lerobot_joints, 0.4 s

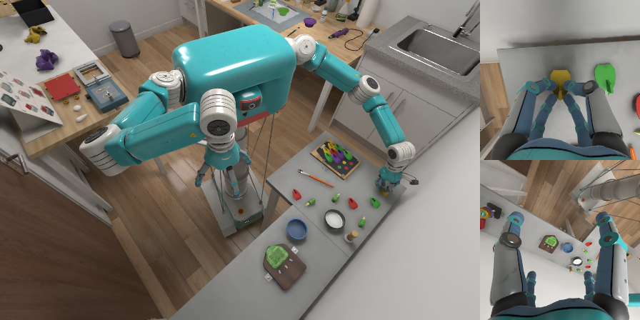R joints 91 60 -49 102 109 -115 -23, 411 -233 438, 0 0 -100, 0 100 0, 126, tips 0 -73 123, 72 0 123, 0 72 123, -72 0 123. L joints 48 51 -51 58 -113 63 -20, 582 456 35, 26 3 -97, 80 -57 19, 19, tips 0 17 123, 16 0 123, 0 -16 123, -17 0 123. Torso joints 559. Base. Camera 703 -340 965, -49 26 -83, 46 89 1
{"right_j1.pos": 90.5, "right_j2.pos": 60.5, "right_j3.pos": -49.1, "right_j4.pos": 101.6, "right_j5.pos": 109.0, "right_j6.pos": -114.5, "right_j7.pos": -23.1, "right_grip.pos": 100, "right_thumb_x.pos": 0.0, "right_thumb_y.pos": -72.6, "right_thumb_z.pos": 123.2, "right_index_x.pos": 72.4, "right_index_y.pos": 0.0, "right_index_z.pos": 123.3, "right_middle_x.pos": 0.0, "right_middle_y.pos": 72.4, "right_middle_z.pos": 123.3, "right_ring_x.pos": -72.4, "right_ring_y.pos": 0.0, "right_ring_z.pos": 123.3, "left_j1.pos": 47.5, "left_j2.pos": 51.2, "left_j3.pos": -51.4, "left_j4.pos": 58.3, "left_j5.pos": -113.4, "left_j6.pos": 62.7, "left_j7.pos": -20.5, "left_grip.pos": 15, "left_thumb_x.pos": 0.0, "left_thumb_y.pos": 16.6, "left_thumb_z.pos": 123.3, "left_index_x.pos": 16.2, "left_index_y.pos": 0.0, "left_index_z.pos": 123.3, "left_middle_x.pos": 0.0, "left_middle_y.pos": -16.1, "left_middle_z.pos": 123.2, "left_ring_x.pos": -16.8, "left_ring_y.pos": 0.0, "left_ring_z.pos": 123.4, "t1.pos": 558.9, "forward.pos": 0.0, "left.pos": 0.0, "turn_left.pos": 0.0}

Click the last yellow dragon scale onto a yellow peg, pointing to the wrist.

{"right_j1.pos": 90.5, "right_j2.pos": 60.5, "right_j3.pos": -49.1, "right_j4.pos": 101.6, "right_j5.pos": 109.0, "right_j6.pos": -114.5, "right_j7.pos": -23.1, "right_grip.pos": 100, "right_thumb_x.pos": 0.0, "right_thumb_y.pos": -72.5, "right_thumb_z.pos": 123.2, "right_index_x.pos": 72.3, "right_index_y.pos": 0.0, "right_index_z.pos": 123.3, "right_middle_x.pos": 0.0, "right_middle_y.pos": 72.3, "right_middle_z.pos": 123.3, "right_ring_x.pos": -72.3, "right_ring_y.pos": 0.0, "right_ring_z.pos": 123.3, "left_j1.pos": 47.6, "left_j2.pos": 50.8, "left_j3.pos": -51.5, "left_j4.pos": 57.8, "left_j5.pos": -113.5, "left_j6.pos": 62.4, "left_j7.pos": -20.6, "left_grip.pos": 14, "left_thumb_x.pos": 0.0, "left_thumb_y.pos": 14.0, "left_thumb_z.pos": 123.3, "left_index_x.pos": 13.7, "left_index_y.pos": 0.0, "left_index_z.pos": 123.4, "left_middle_x.pos": 0.0, "left_middle_y.pos": -14.0, "left_middle_z.pos": 123.1, "left_ring_x.pos": -14.1, "left_ring_y.pos": 0.0, "left_ring_z.pos": 123.4, "t1.pos": 558.9, "forward.pos": 0.0, "left.pos": 0.0, "turn_left.pos": 0.0}
